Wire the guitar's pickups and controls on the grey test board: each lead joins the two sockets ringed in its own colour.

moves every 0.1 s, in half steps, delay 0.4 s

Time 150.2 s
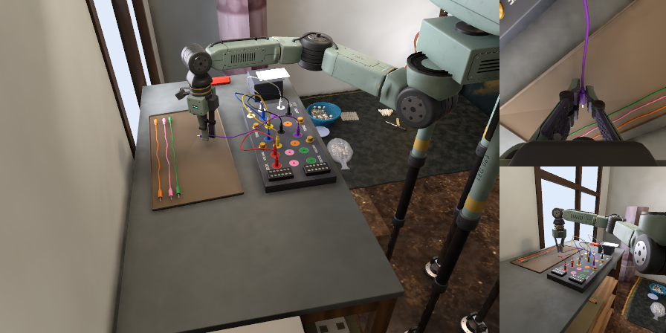C539 R456669501499600501461500408011e541620530

R503486508500514500500e507488503
R509472519498530498500e511478506
R516450534497554496500
R519436545497574496500
R523440553493590493500e522472513
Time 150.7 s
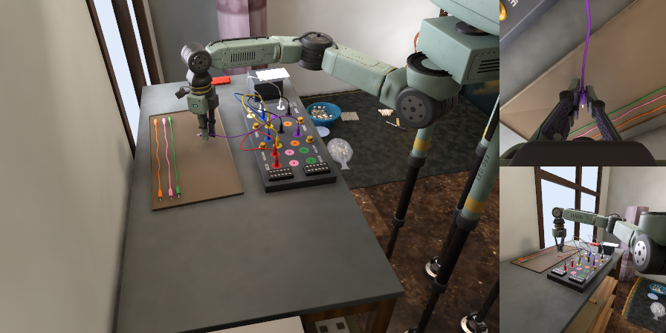C539 R456669501500600501461500408011e541620530

R523452555489598492500e527478516
R521470555485600492500e532488521
R521480553481602495500e541500530
R523486553480602499500e555508540
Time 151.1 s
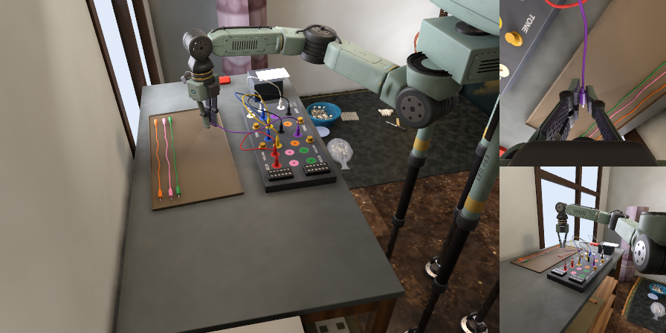C539 R459660507501600499431500428011e544614532

R522486551480600503500e566510544
R523484553481602507500e580504546
R522484551481600509500e588504543
R523484553484602513500e595500539
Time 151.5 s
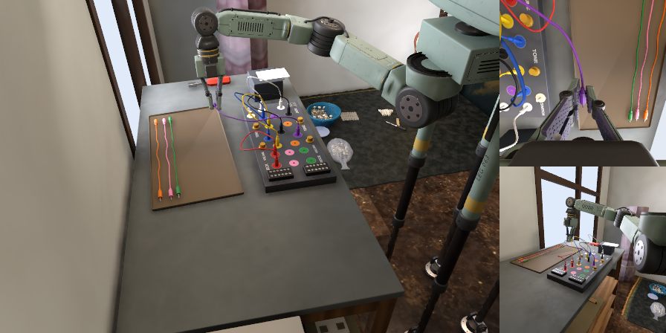C539 R464652519501599487400500493011e551612537

R522488549486598514500e592494532
R521496541490586514500
R519510531494570513500
R516544522497546509500
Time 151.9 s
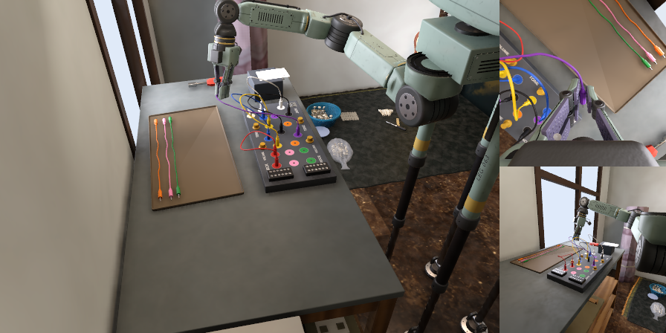C539 R469648531479595479428500569011e572613548

R510576511499522504500e532530511
R509598505498508500500e520540509
R509600503e515542508
R510578500500500500500e513540506
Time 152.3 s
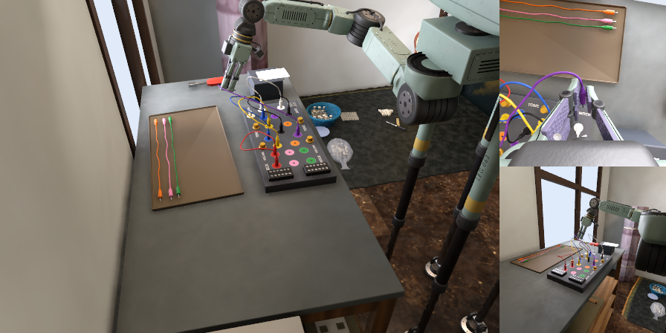C539 R473648539461592490474500596011e585612552

R510550500e513526504
R512524502
R512506502
R513492504501500496500
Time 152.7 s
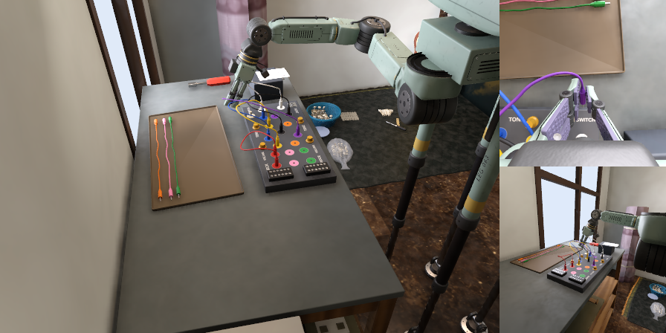C539 R475666540459591493484501599011e590620554

R512482502501500492500
R512482502503500481500
R511486502503500471500
R512492502506500465500
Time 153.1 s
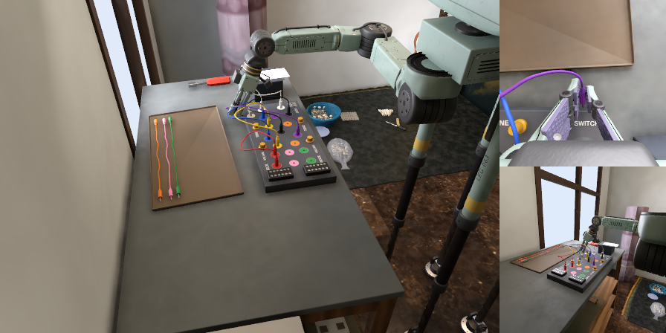C539 R477673540459591493484500599011e593624555

R514490502506500465494e440456481
R510472498504500473494e452456481
R505446493503500481494
R506416475502500488500
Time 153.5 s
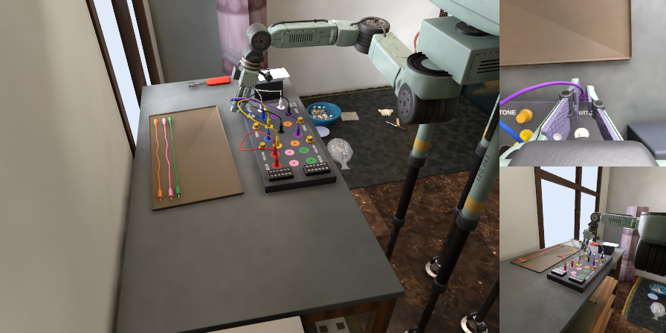C539 R480670541470595495484500599011e588618553

R508392452502500489500e480436475
R512380437501500492500e481428471
R513376431501500492500e483432468
R513376429501500492500e477444467
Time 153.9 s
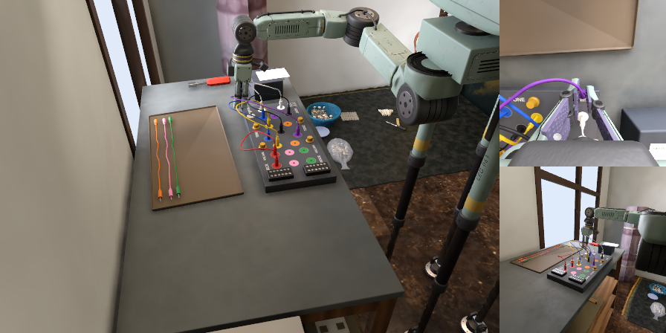C539 R482664541490599498484500599010e578610550

R516386435501500494500e474464474
R526410457499500496500e488484488
R540436485e509504505
R567472526498500502500e557512525
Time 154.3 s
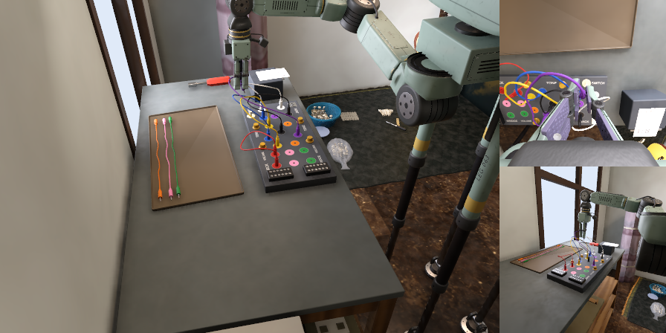C539 R484639529496600499484500599010e574596544

R586498553497500509500e601512536
R586534559498500511500
R566570546498500511500
R539608528498500511500e574574535
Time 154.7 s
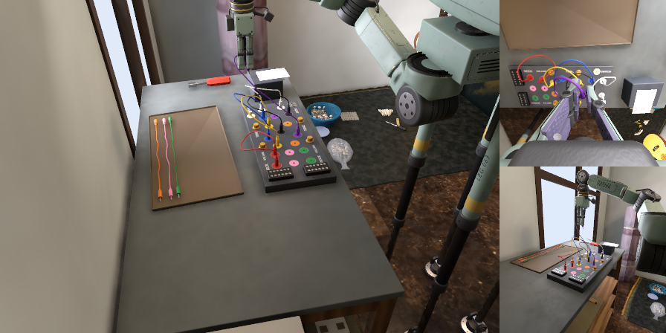C539 R492619520498600500484500599010e576592543

R519630515498500511500e559580527
R511640508498500511500e552584522
R509630505498500511500e543582515
R507600503e530562509
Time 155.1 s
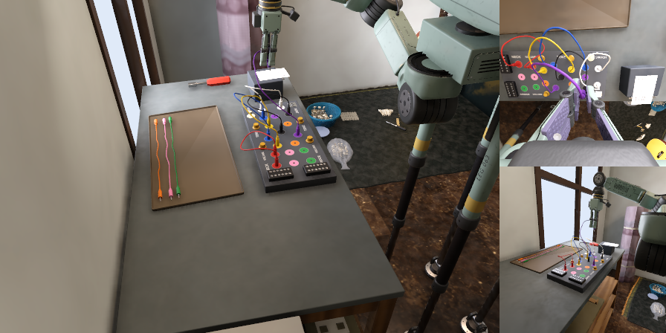C539 R507626530491600499484500599010e594599550

R504568501e517544505
R502532500e504516501
R500512500
R500500500
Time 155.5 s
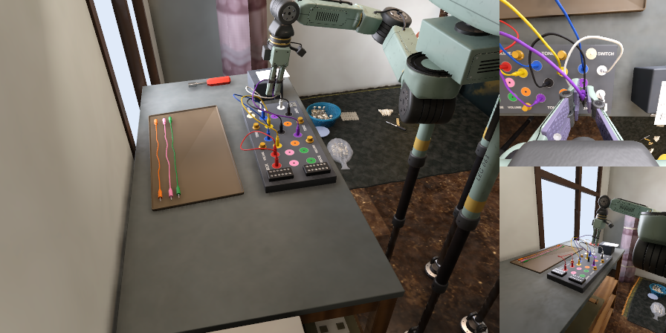C539 R510656532483599497484500599010e606619555

hold
hold
hold
hold
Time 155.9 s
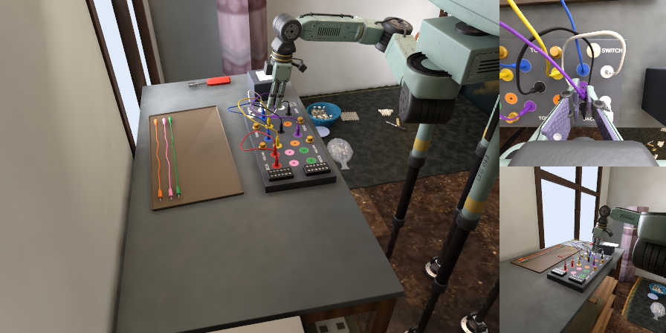C539 R510663532483598497484500599010e607621555

hold
R500510502496500511500
R501518504493500519500
R503520504495500517500
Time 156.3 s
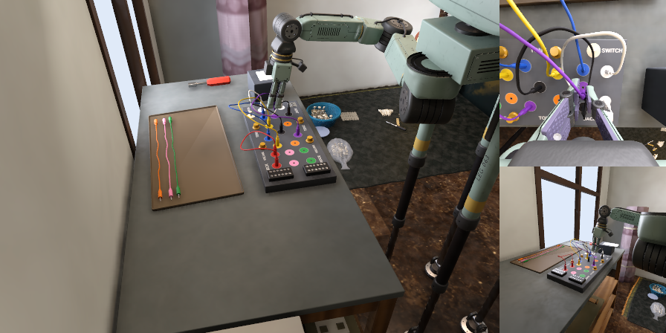C539 R510663532483599497484500599010e607621555

R500518500
R500518498
R500518500
R500518500
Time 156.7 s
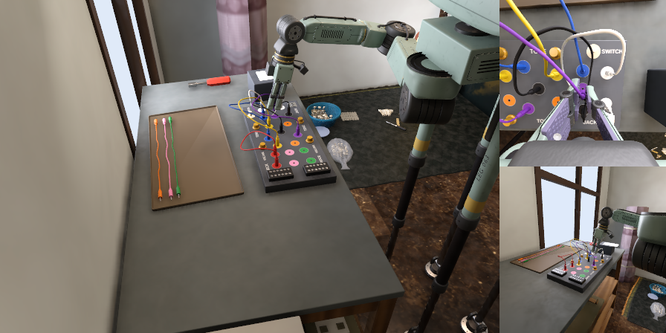C539 R510664533476597495484502599010e611625555

R500522500
R500522500
R500526500
R500524500
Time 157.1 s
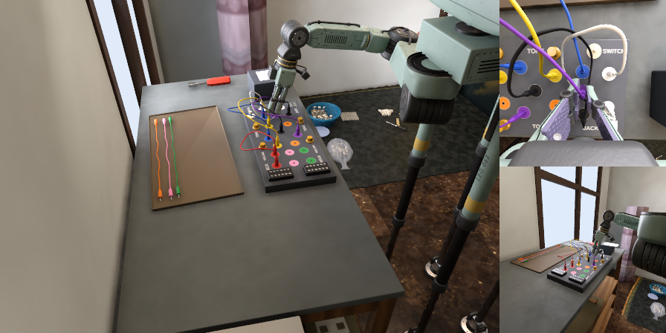C539 R510668533473596494484502599010e613629555

hold
hold
hold
R500516500500500498510
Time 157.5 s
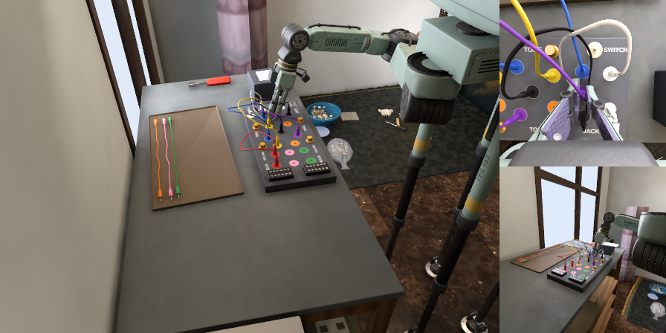C539 R510670533473596494484501599010e613631555

R498512500500500498505e498498500
R498504500e500492500
R498492500
R500472500
R500448500
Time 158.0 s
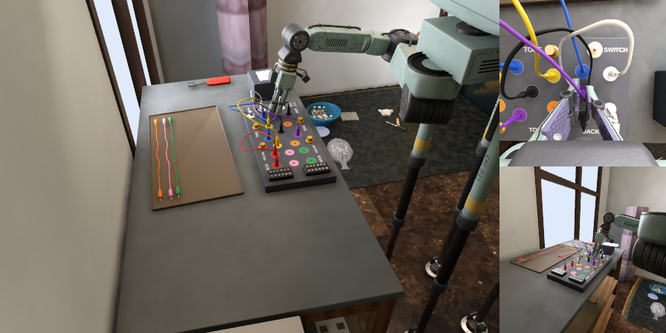C539 R511670533473596494484501599012e613631555

R500410500e490454500
R500382500e483434497
R500362500e479422493
R498362498e476422490
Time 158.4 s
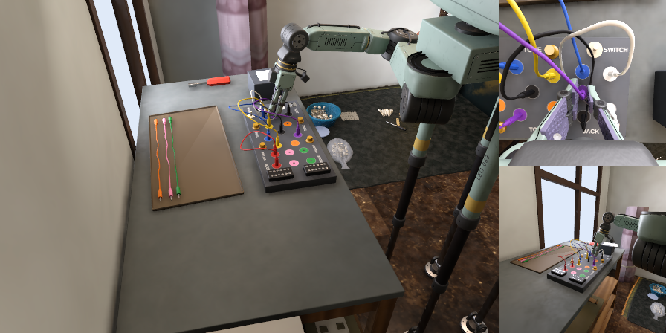C539 R510667533473596494484502599015e613627555

R493374493500502500500e469426487
R483396481500508498500e461434486
R458430456499522496500e442430481
R434462432501534494500e421428474
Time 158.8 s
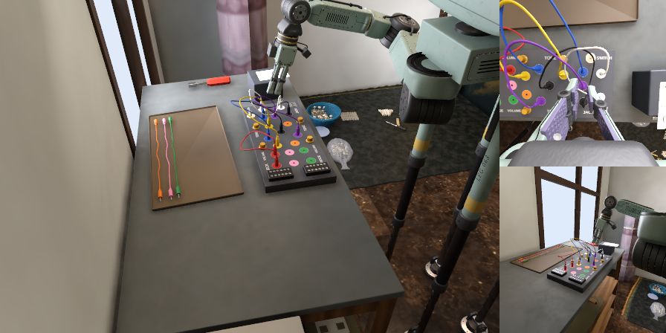C539 R510641533473596494484502599015e609612554

R414486408501544492500e394440469
R405496398501550492500e368460462
R402504396499552492500e355486456
R400510393499552492500e353492443
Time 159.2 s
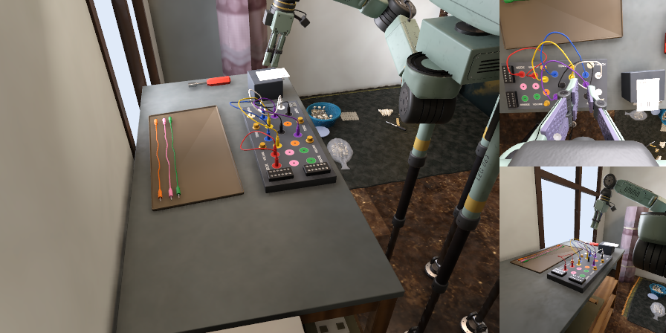C539 R506623528474597496491502600015e602601551

R405530398497552492500e372490434
R409550401497554492500e385494427
R415570410495554493500e398510431
R418582416495552495500
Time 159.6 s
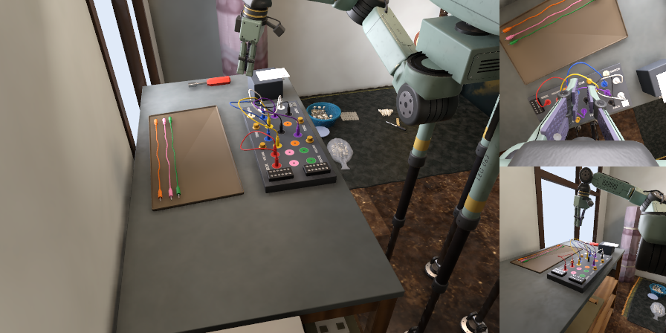C539 R487621508481598504526501597015e575592543

R420590418493552495500
R422592417493552495500
R420594416493554495500e418548416
R420590418491552497500e425550413
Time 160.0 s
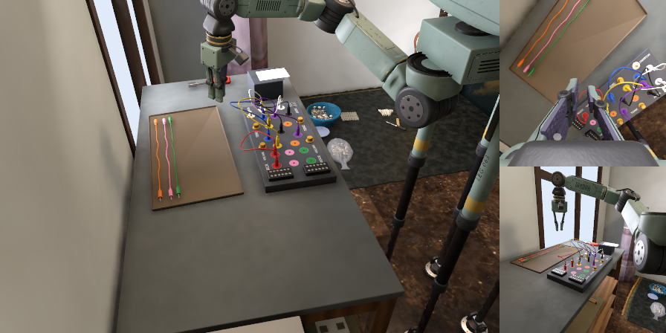C539 R468630487490599507560500580015e550591527

R427584425492548499500e436550415
R437578435494542499500
R457566458496528501500
R479552481496514501500
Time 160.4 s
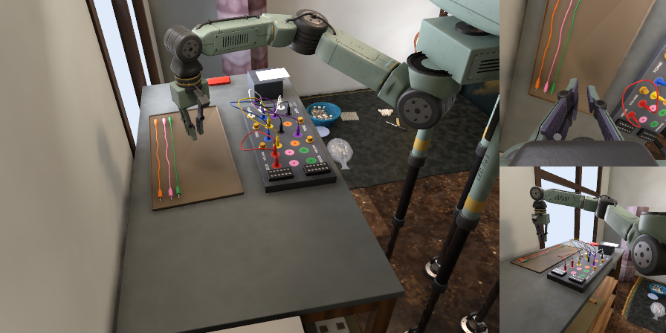C539 R452649469498600505586499551015e531600511

R493530495498504502500
hold
hold
hold
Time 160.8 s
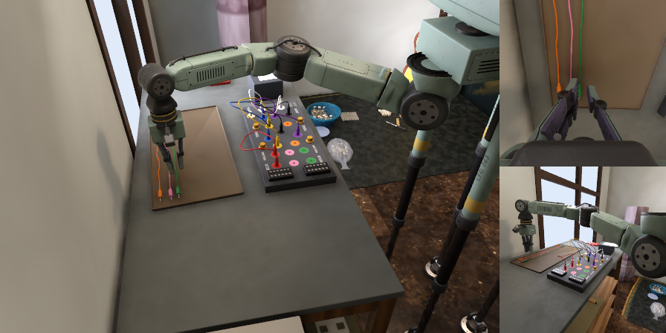C539 R439664455501600502597499524015e520610494

R498500502
hold
hold
hold
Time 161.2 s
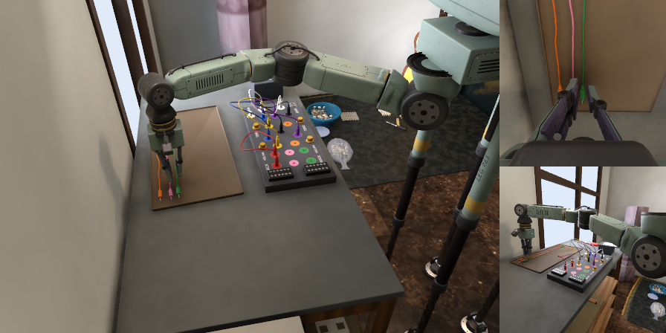C539 R438668454500600501597500522015e519612494

R504512489
R507524481498502500500
R507530479
R505528483
R504526489
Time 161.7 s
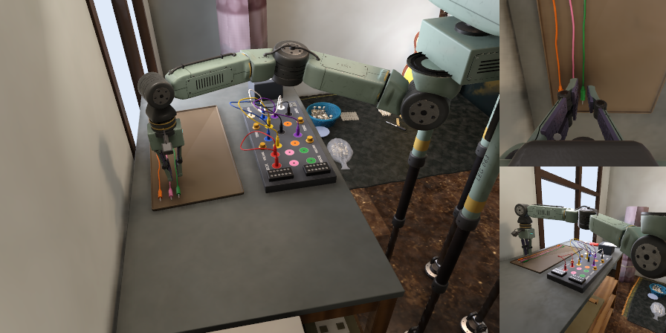C539 R438668454500600501597500522015e519612494

R501522496e498502498
R504512499e501500504
R508506501e501500508
R506510501e499506506
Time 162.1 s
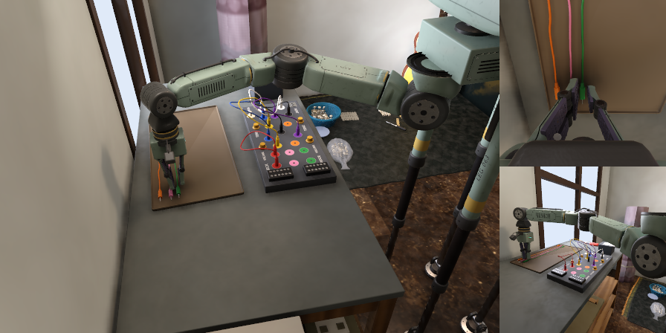C539 R439673451500600500598500521015e519615494

R502516502500500498500e500506502
R502516502
R502514502500500498494
R500504500
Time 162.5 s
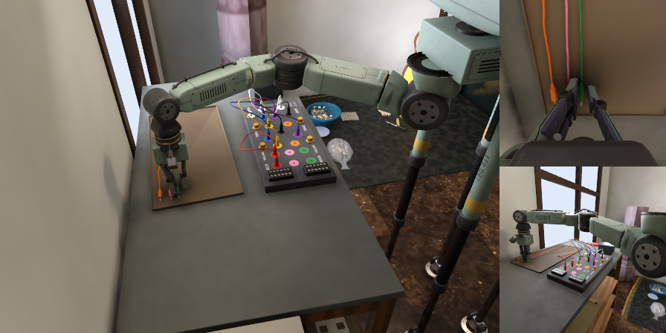C539 R440676450499600500598501521015e519615495

hold
hold
R500500500
R500484500
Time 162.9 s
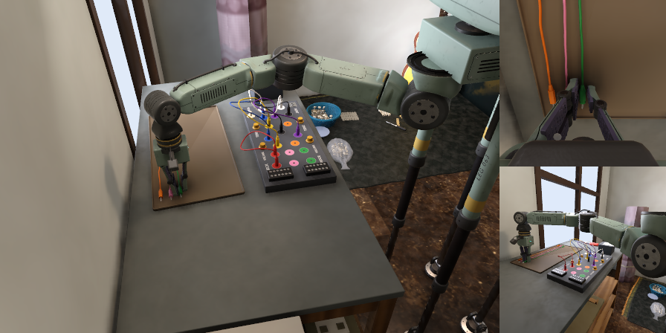C539 R440678450500600500598500521014e519616496

R500466500
R500456500
R500462500
R500476500
hold
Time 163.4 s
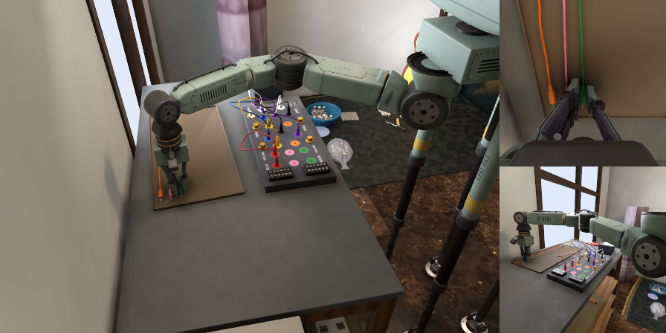C539 R440677450500600500598500521011e519616496

hold
hold
R510486498500494500500
R522468498502486500500
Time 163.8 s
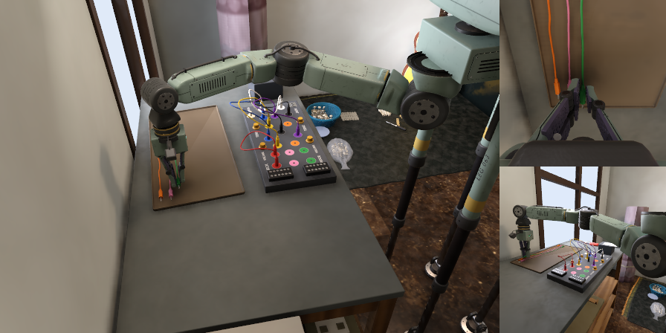C539 R441669450500600499598500521011e519612495

R542454497504472501500e521462527
R560454496507456503500
R576476496513438506500
R587500498518424511500
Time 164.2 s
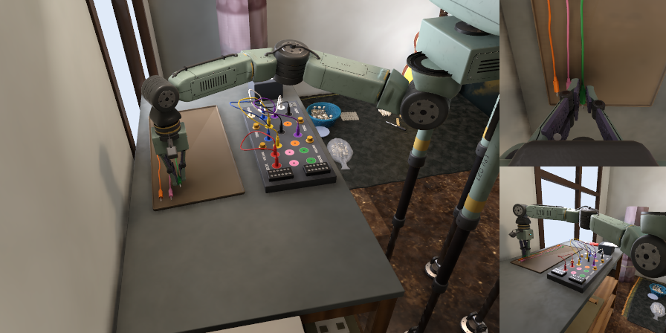C539 R442667450500600500597500524011e520612496

R599514498519414517500e553476575
R607518499518408521500e564476581
R611520500516404526500e573486588
R606522501512406526500e577502587
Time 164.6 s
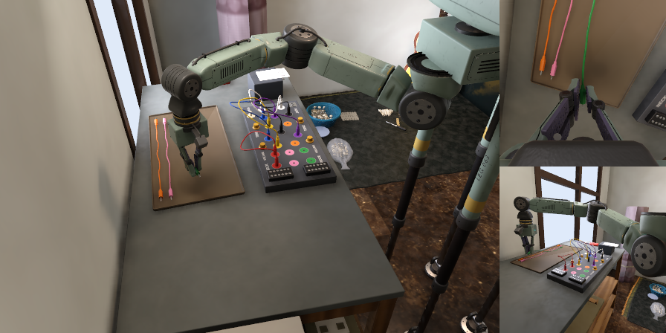C539 R455660449495600506582501557011e525605504

R596520503506416523500e581514586
R579518501501432518500e575524573
R557520501500456512500
R537522502499478506500
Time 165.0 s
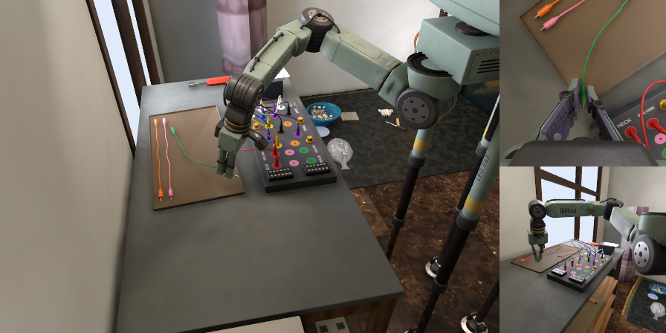C539 R478664450471595508528500596011e538600521

R523514502498492500500
R515504504
R512490502501500494500
R514480502502500489500
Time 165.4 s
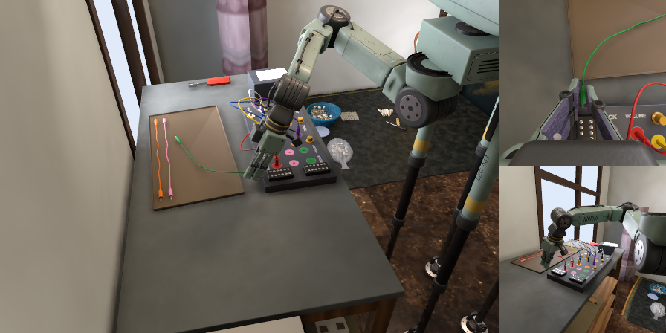C539 R493668450458591495486499599011e553604536

R517476503503500479500
R517480503503502471500
R514486502504502465500e476482478
R516488501506500465494
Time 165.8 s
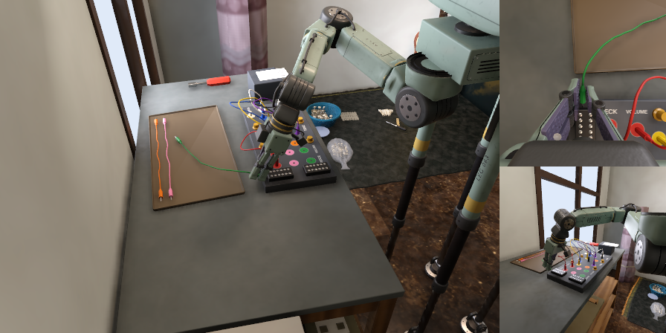C539 R496668451460592494484500599011e555605538

R512474500504500477494
R506454501503498491494
R502432502500496500500
R507424503500492502500e503504504
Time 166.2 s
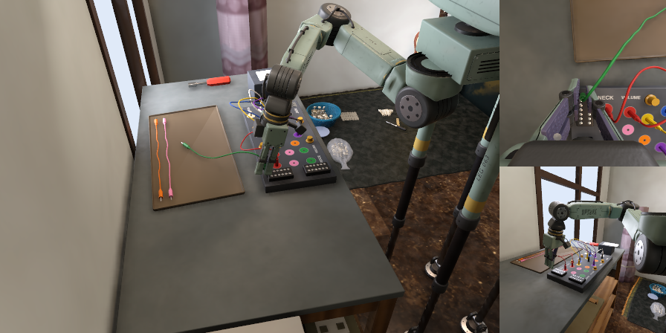C539 R500664451483599497484500599011e551601534

R520444513500472500500
R538472522500448500500e529526532
R560486533498422502500e552534546
R571492537498406502500e557556554
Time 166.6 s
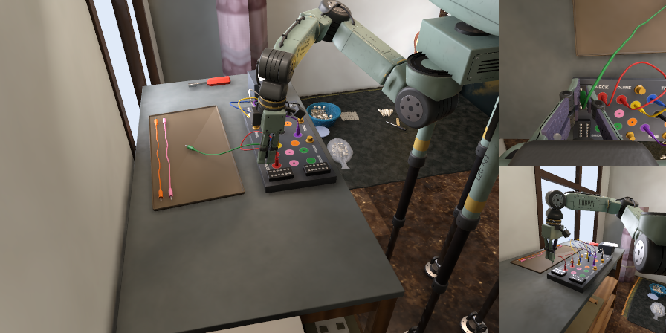C539 R501651452487599498481500598010e551599533

R578496542498394500500e553578550
R578496542498394500500e551572540
R578496542498396500500e562542535
R573498539498402500500e572510529
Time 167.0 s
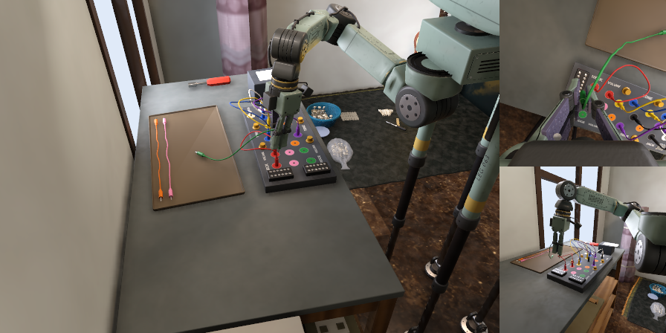C539 R513646458488599490435500576010e561608542

R560506531500420498500e562496522
R540520520500446498500e547492513
R520552511500470498500e536504510
R509576505e526524510
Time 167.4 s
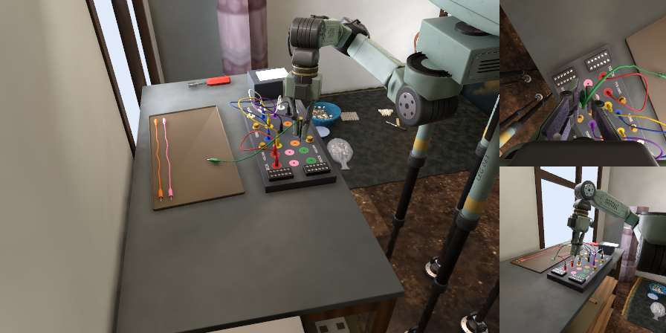C539 R529646467497598483401499511010e574617550

R502576502500496500500e513536508
R500556500500498502495e507532505
R500530500e504514501
Re502502500
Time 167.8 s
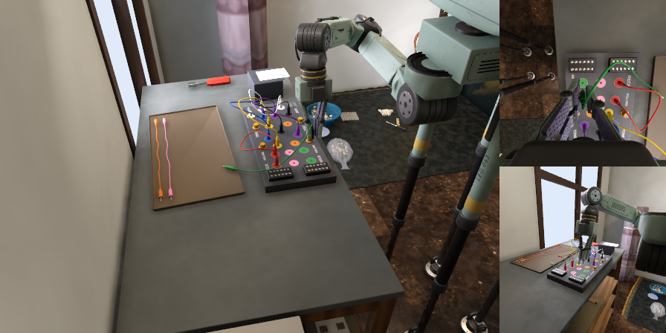C539 R534653470503598482401500485008e581617552

hold
hold
hold
hold
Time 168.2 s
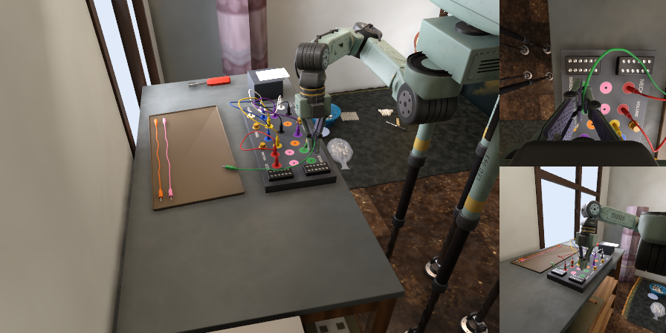C539 R534663470503598482401500484001e583623553

R501498496488498488500
R502496489474496478500
R504496487467494471500
R504498485467492471500
